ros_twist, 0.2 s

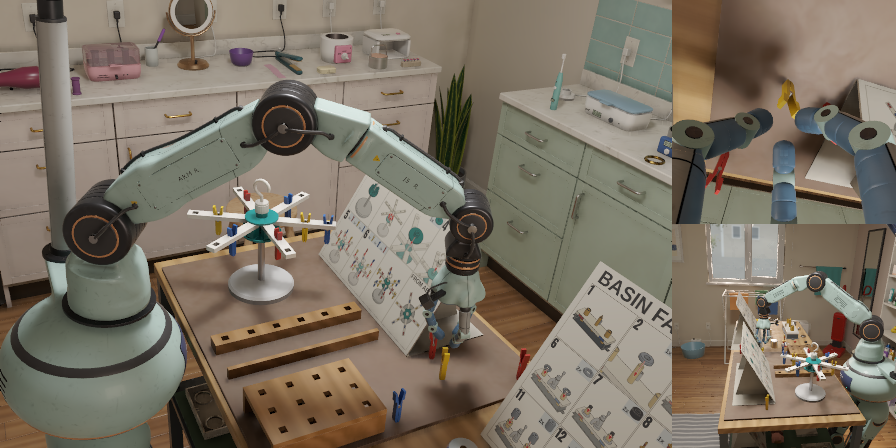R 540 -305 121, 1 0 -100, 23 97 1, 21, tips 0 -18 146, 16 9 147, -16 9 147. Base. Camera -153 -1123 910, 41 77 -48, 90 -44 6

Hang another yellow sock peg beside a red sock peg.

twist: {linear: {x: -0.001, y: -0.001, z: 0.002}, angular: {x: 0.01, y: 0.01, z: -0.01}}
gripper: {position: 0.020}
thumb: {thumb_x: 0.000, thumb_y: 0.000, thumb_z: 0.000}
index: {index_x: 0.000, index_y: 0.000, index_z: 0.000}
middle: {middle_x: 0.000, middle_y: 0.000, middle_z: 0.000}
cmd_vel: {linear: {x: 0.000, y: 0.000}, angular: {z: 0.00}}
